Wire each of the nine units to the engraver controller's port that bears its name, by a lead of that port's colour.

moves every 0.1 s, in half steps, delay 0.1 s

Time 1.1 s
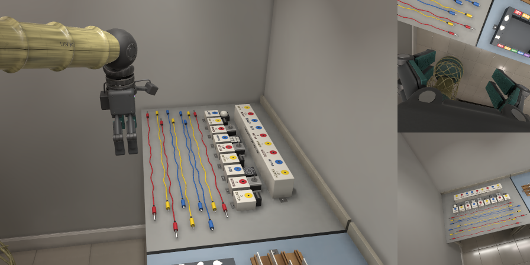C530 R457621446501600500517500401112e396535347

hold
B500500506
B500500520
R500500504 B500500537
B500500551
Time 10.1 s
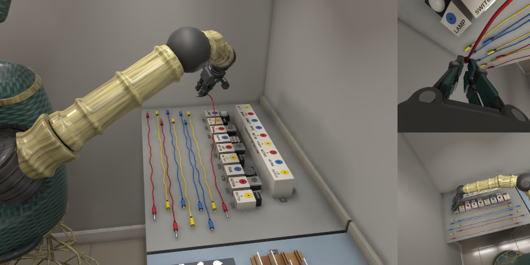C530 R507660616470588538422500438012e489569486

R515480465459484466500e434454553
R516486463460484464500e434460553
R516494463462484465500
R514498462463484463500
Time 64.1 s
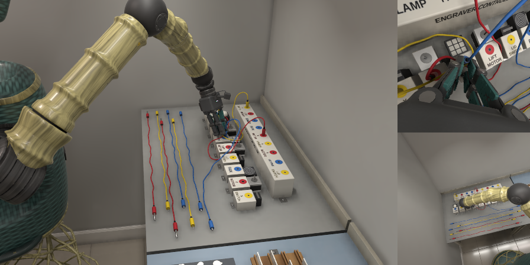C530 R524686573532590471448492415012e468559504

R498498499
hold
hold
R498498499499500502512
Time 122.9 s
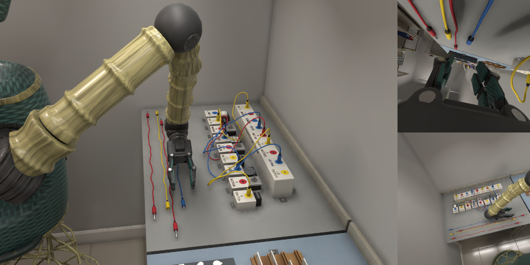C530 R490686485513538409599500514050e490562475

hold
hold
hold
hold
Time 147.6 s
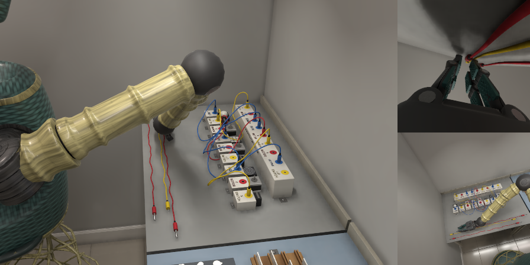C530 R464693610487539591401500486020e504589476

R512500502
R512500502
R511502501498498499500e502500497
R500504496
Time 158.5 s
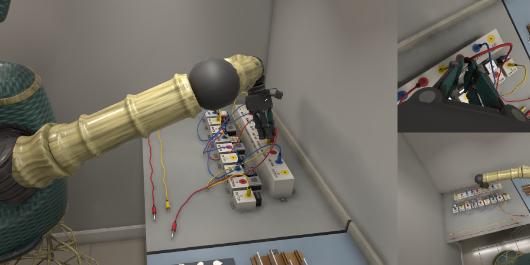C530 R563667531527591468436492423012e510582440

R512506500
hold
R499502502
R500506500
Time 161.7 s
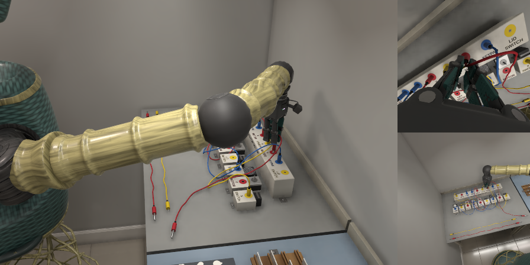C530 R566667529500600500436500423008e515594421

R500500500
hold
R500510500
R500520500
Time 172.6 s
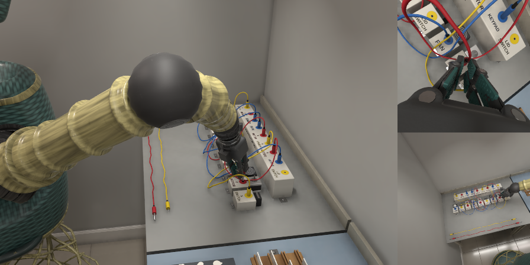C530 R536677495528592527575496434012e489560383

R500500496
R500504496
R498508499
R499514502
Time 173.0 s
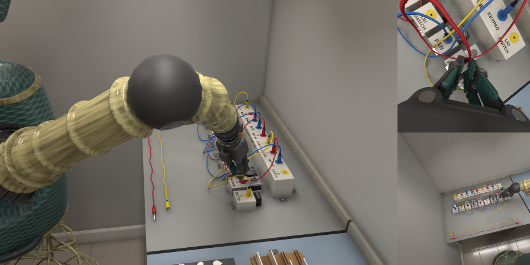C530 R536678494528592527575496434012e489560382

R499518502
R500522500
R500524500
R498526499
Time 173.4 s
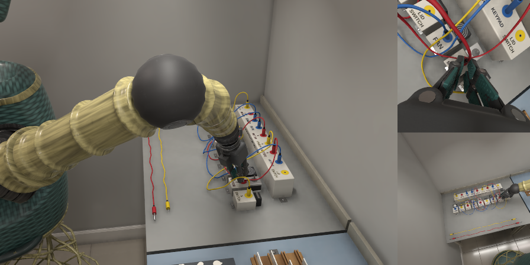C530 R536682494529592527575496434012e490561384

R500530500
R500532500e514516508
R501538498
R501532498
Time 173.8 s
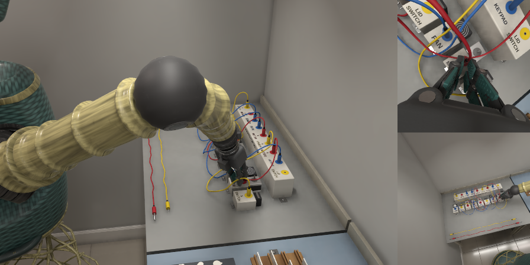C530 R536685494530591529575496434012e492563384

hold
R498518499495500504500
hold
R500508500
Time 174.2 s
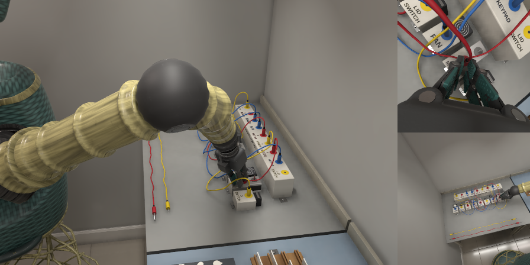C530 R536686494529591528575496434012e492563384

R500498500
R500496500
hold
hold
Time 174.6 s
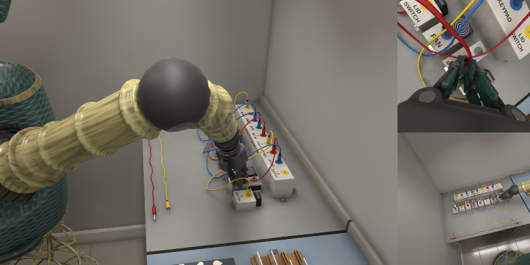C530 R536686494528592527575497434012e492563385

R500496500500500500510
hold
hold
hold
hold
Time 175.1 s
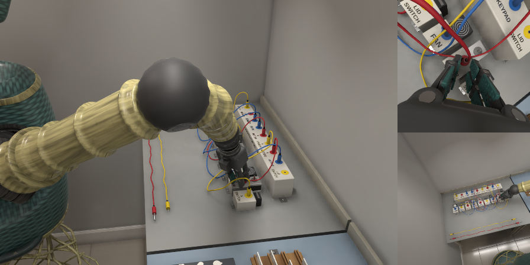C530 R536685494528592527575497434022e491562385

R500498500
R500496500500500500478
hold
hold
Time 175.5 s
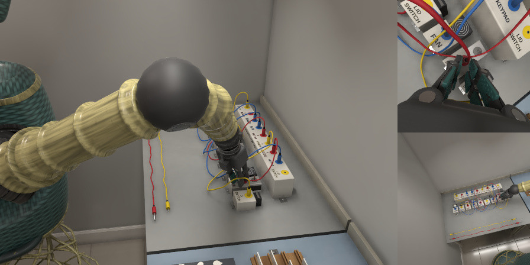C530 R536685494528592527575497434012e491562385

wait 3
R499494502
R499486502
R499476502
R499466502
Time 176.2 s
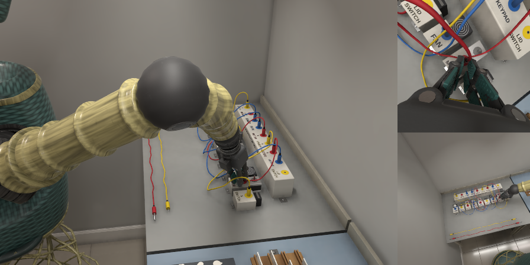C530 R536684494526593526575497434012e491562385

R497458501
R498458499
R498472499e490496485
Re498502495
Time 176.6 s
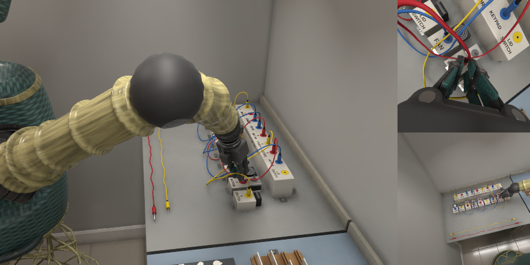C530 R536677494528592527575497434012e488560382

R503504504
R501504510
R501502514
R502502517
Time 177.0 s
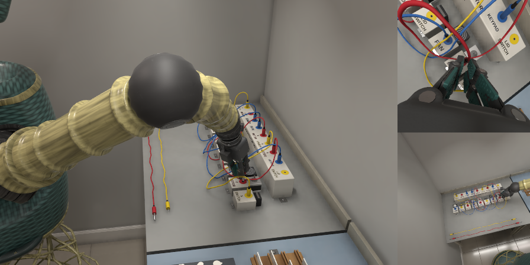C530 R536677496528592527575497434012e489559384

R504502518
R505500516
R502498513
hold
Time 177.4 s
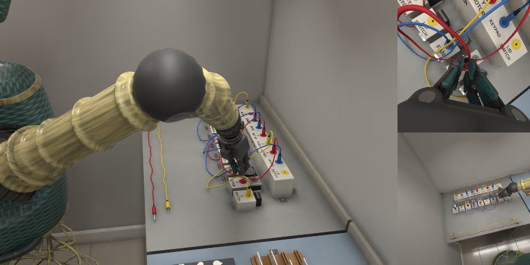C530 R537677499527592527575497434012e490559388

R497496496
R496490486e493502480
R495486481e490502472
R494488478e488502473
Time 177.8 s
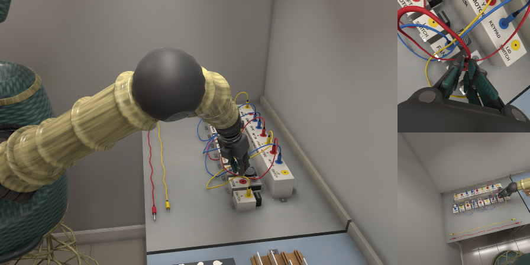C530 R536676497528592527575497434012e489559384

R495494481e489500478
R496498491e494500490
Re500500500
hold
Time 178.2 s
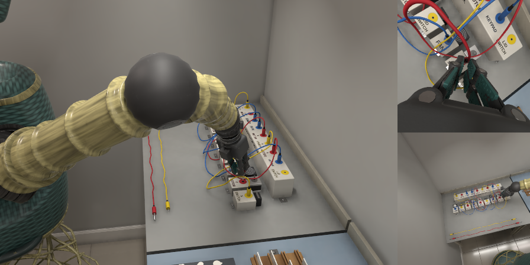C530 R536675494528592527575497434012e488559381

hold
R500506500501500498500
R501512503504500497500
R501514503504500497500
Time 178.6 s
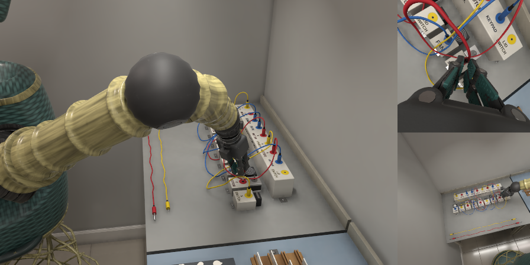C530 R536676494528592527575497434012e488560382

R500512500
R498514499
R499516502
R499518502
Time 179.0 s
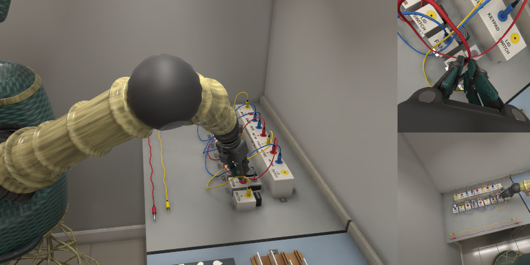C530 R536679494529591529575497434012e489560383

R500520500e509510505
R500522500e510512506
R500524500e511510509
R500516500
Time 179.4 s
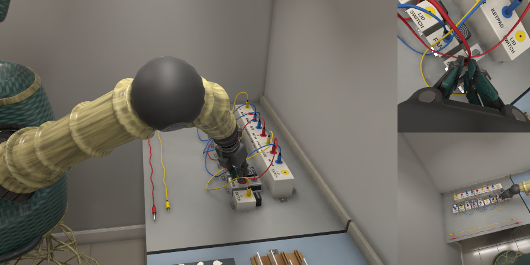C530 R536682494530591529575497434012e490562383

hold
hold
R500520500
R500528500
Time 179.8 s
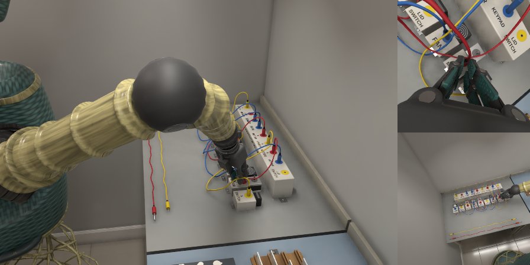C530 R536683494530591530575497434012e490562383

R500534500
R500538500
R500532500
R500522500
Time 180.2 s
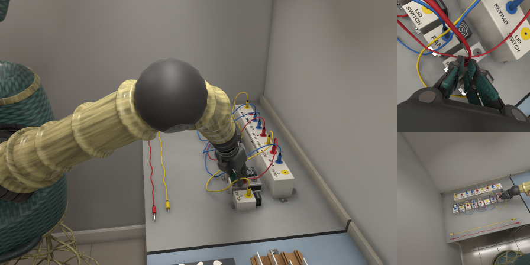C530 R536686494530590530575497434012e492563384

hold
R500514500
R500506500
R500496500
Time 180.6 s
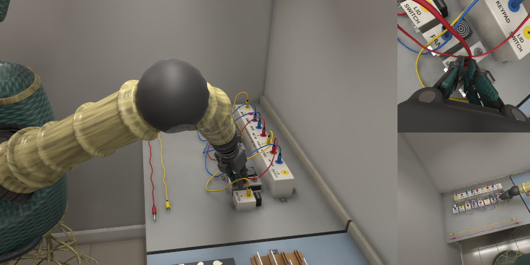C530 R536686494530591530575497434012e492563384

R500494500
hold
hold
R499494502501500498512
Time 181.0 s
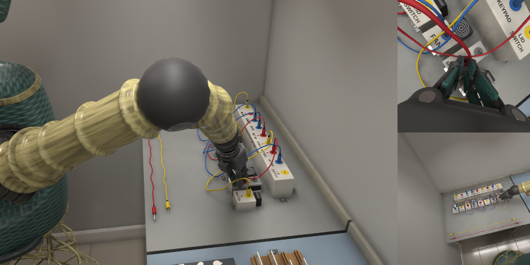C530 R536686494528592528575497434012e492562385

hold
hold
hold
R500494500
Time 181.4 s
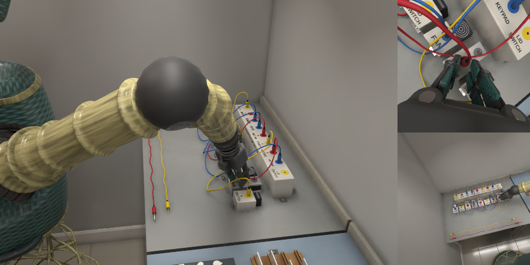C530 R536685494529591529575497434024e491562385

R500480500e493496492
R493454508e484486491
R487428520500502500500e477472496
R476416539495510504500e475454525
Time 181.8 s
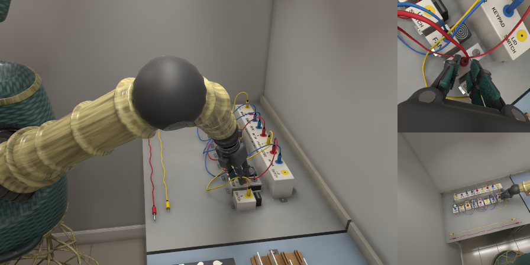C530 R535676496529591529575497434024e488558383

R464424556490526510500e482440570
R461442565487538516500e487440598
R464458565485542519500e492450605
R465470558486544522500e497466599
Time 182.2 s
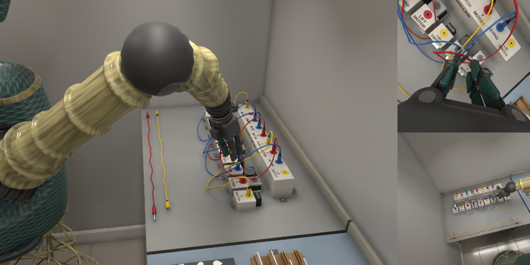C530 R528663507526595516560497420024e484546401

R466476557489544524500e502478591
R466478561491542525500e506490584
R464480565493542526500e509498578
R463482566494544527500e512504573
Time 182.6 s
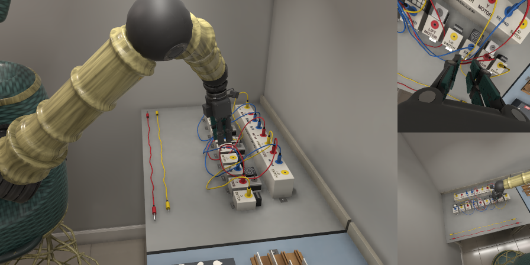C530 R519657522509600500527498404024e485543420

R463484571497544526500e512508569
R462488573499542527500e513514562
R461490574501542528500e515518556
R459490578503542527500e514520549
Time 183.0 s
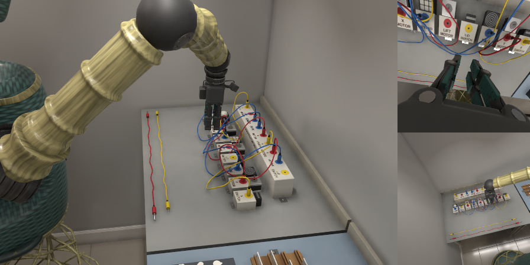C530 R510654537488599499494498400024e487545434

R458492580506544526500e515520543
R457496581509544525500e515520536
R457498581510544524500e515520531
R456500583512542523500e513522526
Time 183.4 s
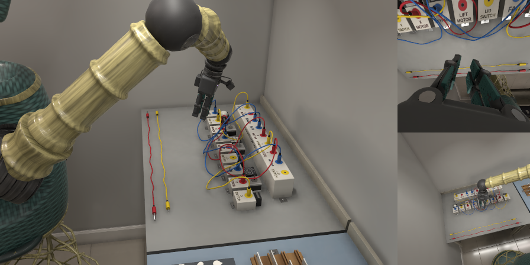C530 R502653553472596508466498406024e490549443

R455500585515542522500e513520521
R453506584518544521500e514518517
R452508583519544520500e510516515
R450510582522544519526e508516514
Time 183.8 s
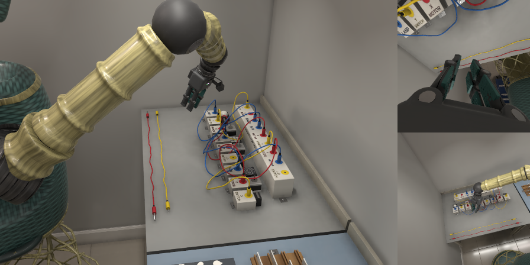C530 R490654574462587531435499424024e492553449

R452512583523544517500e507514516
R453512581523544515500e505512519
R451516580524544514500e505512524
R449520579525544512500
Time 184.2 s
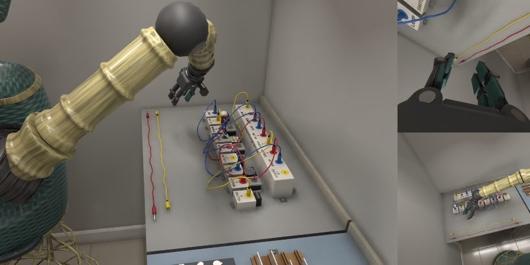C530 R479657592466576556414499449050e492555455

R450524577528544511500
R446532580532542509500
R442538584536538506500
R441550586536528506500
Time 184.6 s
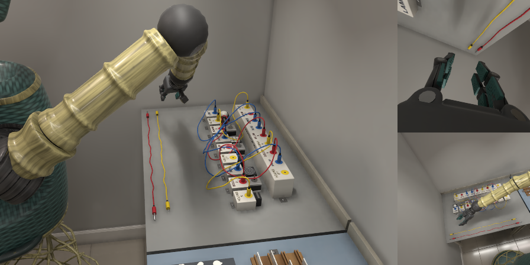C530 R467663610482559579403500477050e494562466

R441560586534518505500e551632565
R449570575529510502500e546642562
R457576556521504500500e537636553
R471568536513500501500e526610535
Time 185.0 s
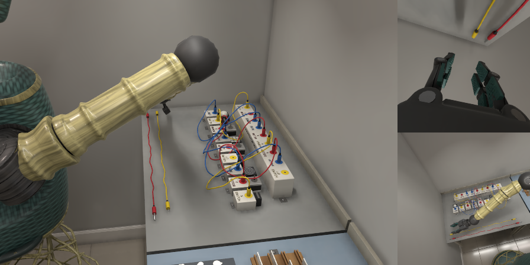C530 R456678626487542590401500486050e503590480

R486552517507500499500e517574519
R498532503e510542506
Re504514500
hold
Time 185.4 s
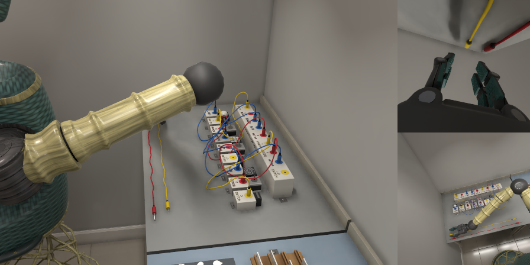C530 R454685629487539591401500486050e505600483

hold
hold
R502510505500500500470
R500520512
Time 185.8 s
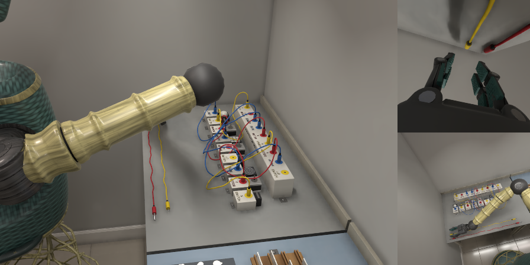C530 R454687629487539591401500486044e505601483

R500532512500498500500
R501536507
R501530503
R499520502
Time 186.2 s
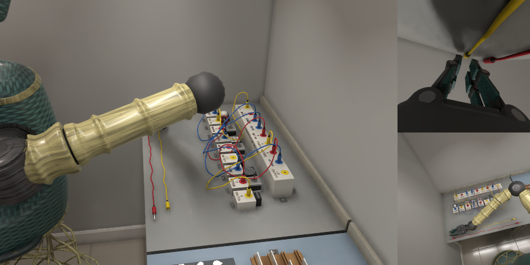C530 R455693631487539591401500485020e506608485

R497514501
R500510500500500500480
hold
hold
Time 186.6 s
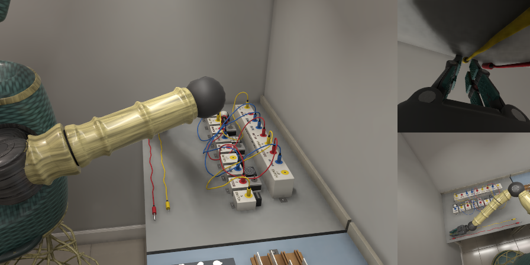C530 R454694631487539591401501485020e506611485

R500506500
hold
hold
R500504500
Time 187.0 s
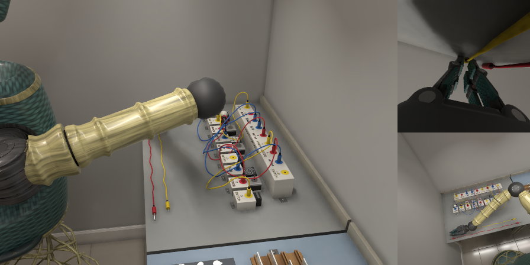C530 R454694631486539591401500485012e506611485

R503492499499498502500
R504478497499494502500
R506464494500478500500
R509456491500462500500
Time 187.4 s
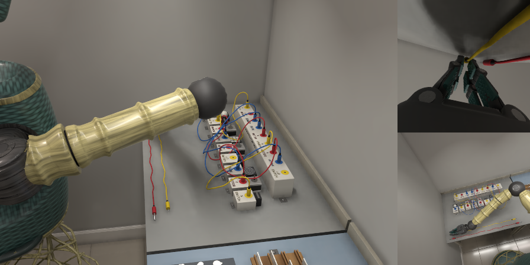C530 R455689630476539589403500474012e508611481

R518456485500452500500
R522458478500450500500
R524460474500448500500e524584454
R528458470497450498500e514562471
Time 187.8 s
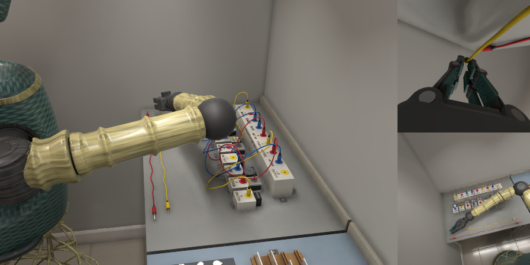C530 R459681626450540577417500445012e514624470

R537452459489458491500
R543444448482466483500
R542444441475478475500e491390488
R546450438467488468500e480364487
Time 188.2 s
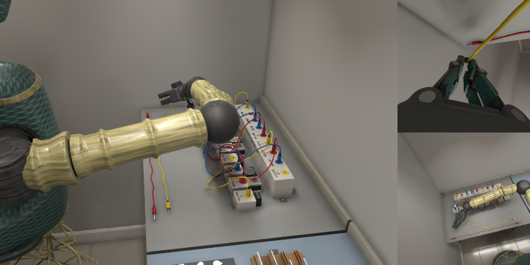C530 R469669614440558555433500426012e514613466

R551454432466492463500e468350487
R555456425465494460500e459352487
R557462417465494460500
R561466415465494460500
